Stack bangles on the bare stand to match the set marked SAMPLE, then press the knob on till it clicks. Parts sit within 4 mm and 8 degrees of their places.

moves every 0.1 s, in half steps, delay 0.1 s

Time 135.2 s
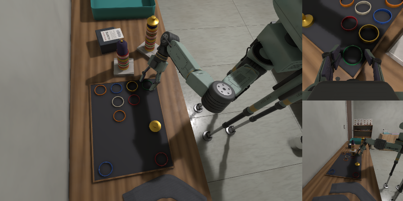C565 R513699368462576447428511568066e574636320

hold
hold
hold
R497478499500500500497
R497452502
R488426511501510502500
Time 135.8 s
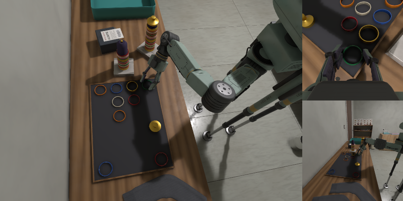C565 R512697368463576447427512568059e574635320

R478414517501520502500e516468500
R474420519501528502500
R474428522501534502500
R472434523501538502500
R472436523501538502500
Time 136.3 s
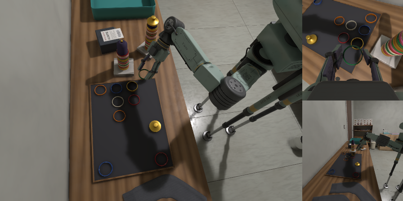C565 R507676373452576457443510581059e579627319

R470438524502538503500
R468440525502536503500e502518487
R468440525502538503500e490536487
R468442525503538501500e493524492
R468440525503536501500e497508499
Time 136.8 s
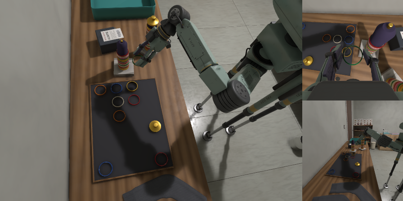C565 R499658380438576478475508597059e581628316

R466440529502538503500e493506504
R461444532501538502500
R455448535503534501500
R449460543503524501500
R447480544501512502500
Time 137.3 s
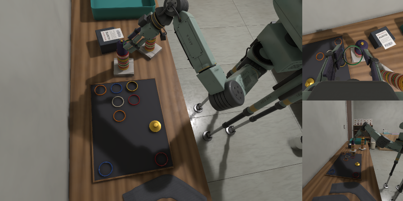C565 R489642388435576502510506599059e578629319

R459502533
R478514517501502502500
R491514505
R498510501
hold
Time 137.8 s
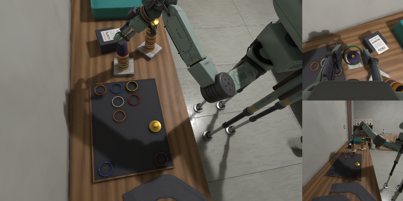C565 R480642395435576507516505599059e572630326

hold
hold
R500520500
R500540500
R500550500
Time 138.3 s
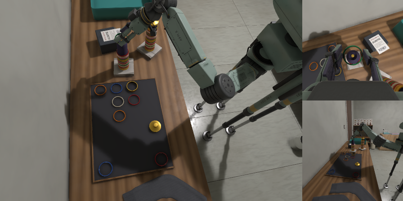C565 R480645396435575507516505599059e572631325

R501552502
R500558500
R501562497e497534488
R500548500e498530489
R500532500
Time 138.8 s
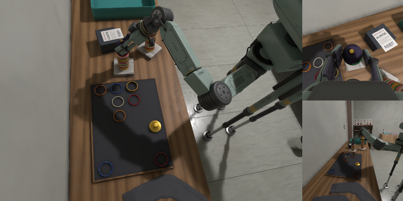C565 R480661395435575507516505599059e572638321

R500518500
R500510500500500500509
hold
hold
hold
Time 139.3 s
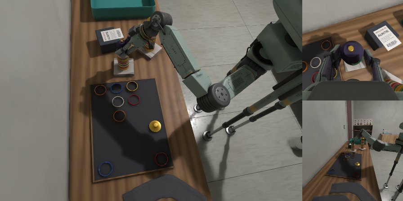C565 R480664396435575507516505599068e571641320

hold
hold
R523494496
R546490492
R564488479
R571494464499498498500
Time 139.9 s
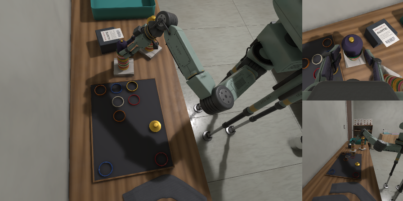C565 R487662394434575507516505599068e574640318

R564504438499492498500e553508449
R552516415499486498500e562516444
R544522401499480498500e568514445
R539524399499474498500e564512454
R536526398497470499500e560512461
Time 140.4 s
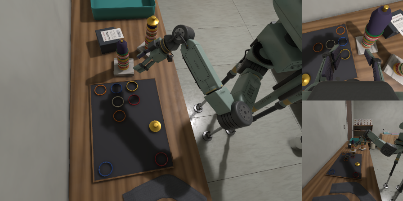C565 R502665374434575498504506600068e590642303

R535528397497470499500
R535526397498470497500
R535526397498470497500
R534526399499470498500e558514476
R535526401497470499500e555514480
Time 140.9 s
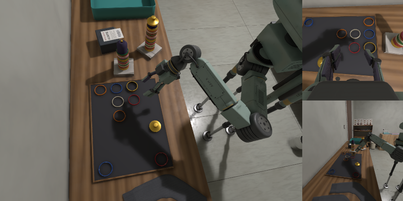C565 R511672345438576479476507597068e607645293

R536526398497470499500e558514481
R534524399499470498500e554510485
R534526399498470497500e550512487
R534526399498472497500
R534524399499470498500
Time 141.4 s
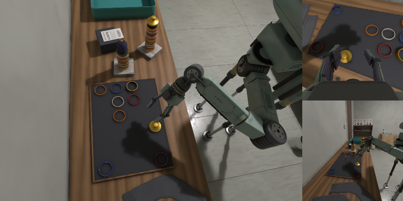C565 R520680317448576462450509586068e623649288

R536524398497470499500
R536524398497472499500e545514495
R535522401499474498500e539518496
R533518409499482498500
R530514416499488498500
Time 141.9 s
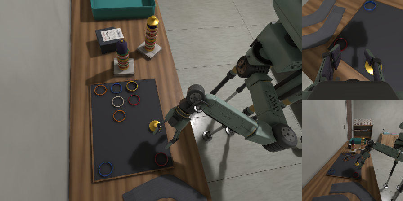C565 R530686289460576449430510570068e636653286

R521508440
R512504465
R506502483
R504500491
hold
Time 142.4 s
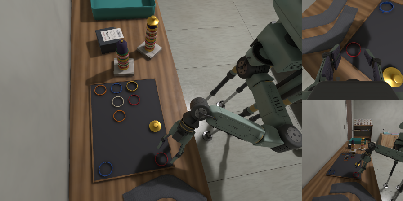C565 R534688277462576447428511568068e643654286

hold
hold
R491508492
R483518482
R480532477
R480538477
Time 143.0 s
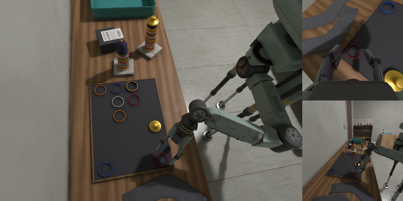C565 R532690275462576447428511568068e642655286

R488534486
R495524496e497518499
R500516500e500516496
R500510500
R500504500
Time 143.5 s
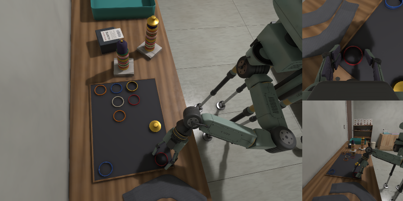C565 R529698272462576447428511568068e640660286

R500500500500498500500
R500500500500498500489
hold
hold
hold
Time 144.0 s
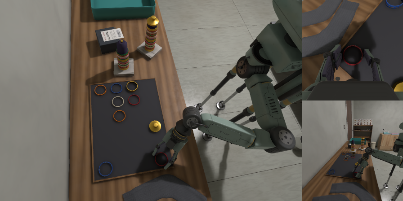C565 R529698272463576447427511567061e640660286

hold
hold
R499478503500500500497
R498454508
R488436532500504500500
R475430556500506500500
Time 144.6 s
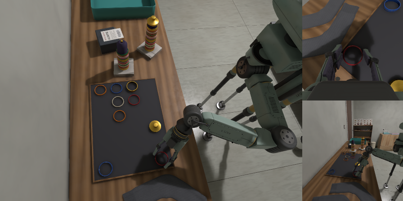C565 R529693273463576447427511567059e640657286

R466434577500512500500e458470503
R464446585501518502500
R462454591501522502500
R462460594500524500500
R460460595501528502500
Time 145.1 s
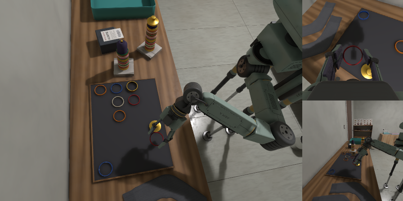C565 R521677293455576453436510577059e630648287

R460460595501528502500e455486510
R462462594503526501500
R460462595503526501500
R461462592501526502500
R460460595501528502500
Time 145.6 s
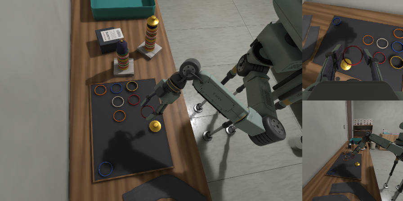C565 R510666320444576466458509590059e616642291

R460460595503528501500e444486523
R462462594503526501500e443488526
R462462594501526502500e444482530
R460460595501526502500e445482532
R460460595503528501500e442486536
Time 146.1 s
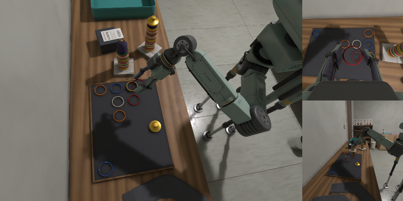C565 R500655346437576482482508598059e601637298

R461460596503528501500
R462462594501526502500
R462462594502526503500
R461464596504522502500
R459468593501516502500
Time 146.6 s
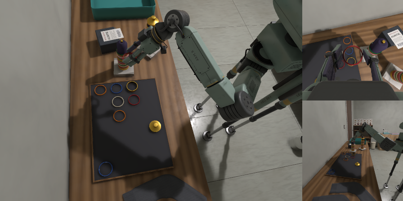C565 R489644373435576500507506600059e585632310

R461480589500510500500e447488560
R467492579
R479506551
R490514527
R495514507
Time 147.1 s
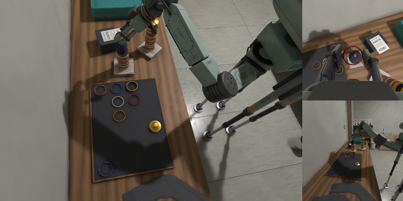C565 R480640395435576505515506599059e572628326

R498510501
hold
hold
hold
hold
R502518499501502502500
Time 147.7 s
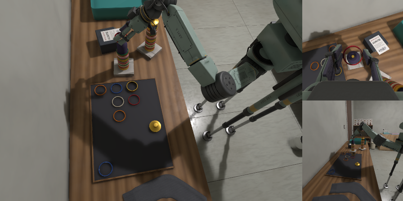C565 R480642396435576506515506599059e572629326

R502538499
R501548497500500500500
R500548500
R500552500
R500552500
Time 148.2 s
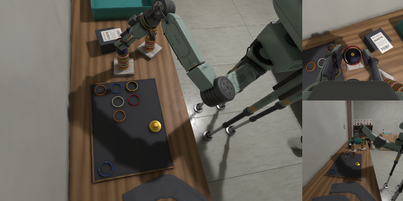C565 R480652395434575506516506599059e572633323

R500542500
R500528500
R501516502
R500508500500500500509
hold
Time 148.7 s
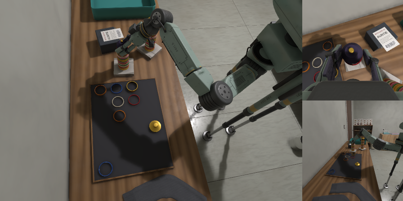C565 R480662396434575506516505599059e572637321

hold
hold
hold
hold
R523496496e507506489
R546492492e519500477
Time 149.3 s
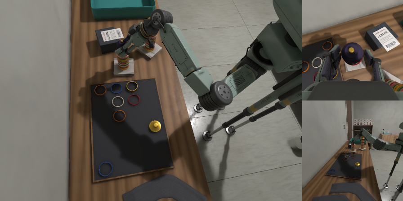C565 R480662395434575506516505599068e572638321

R563488489e530492471
R571490482500498500500
R552510466499488498500
R522530446499478498500
R498542436499470498500
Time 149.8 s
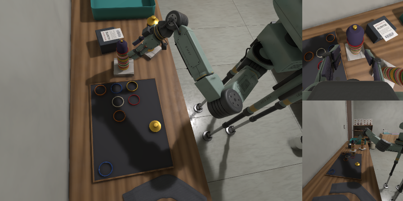C565 R495661390434575503512506599068e580637313

R485546435496464498500
R479548436496462498500
R478548437497464499500
R478548437497464499500e489516504
R478546437498464497500
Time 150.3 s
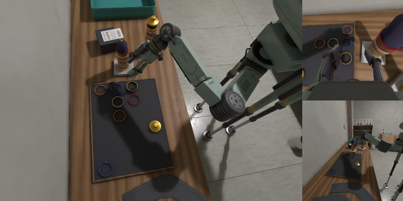C565 R491673372437575481479508598068e581638311

R477544435498462497500
R477542435497464499500
R476536433497468499500
R477530435497474499500
R482518448499486498500
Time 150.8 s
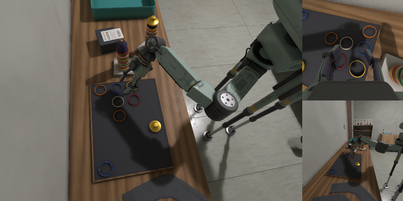C565 R484685354449576460448510585068e577642313

R490508467
R494502482
R497500490
hold
hold
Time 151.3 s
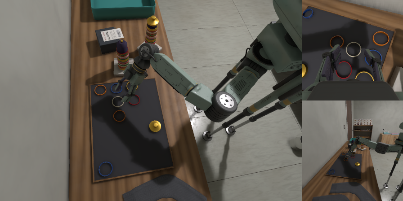C565 R481688346452576457443511582068e578643313

hold
R490508494
R480520486498498501500
R475532480e489524504
R475538480
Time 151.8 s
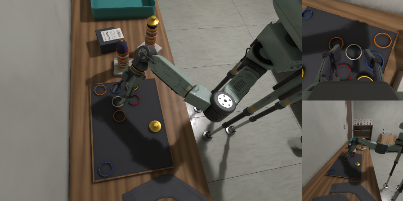C565 R478691344452576456443512581068e577644313

R484536488
R495526499
R501516502
R500510500
hold
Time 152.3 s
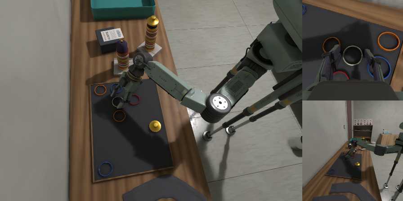C565 R475698342452576456443511581068e576649313

hold
R500500500500500500489
hold
hold
hold
hold
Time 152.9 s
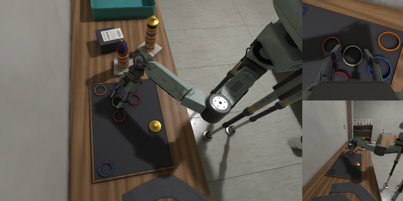C565 R475698342452576455443511581059e576649313

hold
R500502500503500501497
hold
R500502500500500500500
hold
hold
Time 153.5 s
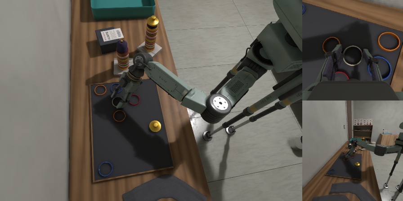C565 R475698342452576456443511581059e576649313

hold
hold
R501480502
R501454506500502500500
R500426521501508502500
R503412537501514502500e502462508
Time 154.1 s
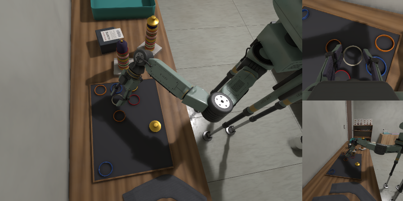C565 R475692343451576456444511582059e576646313

R504410551503524501500e508468502
R503414558503532501500
R504422560501534502500
R506422566501538502500
R506424566503538501500
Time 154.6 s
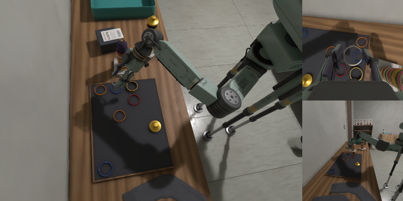C565 R477668358441576472467509594059e578637314

R504424567503536501500
R503424570504536502500
R505428569504536502500e490488515
R507432572503536501500e484490521
R505438578503532501500
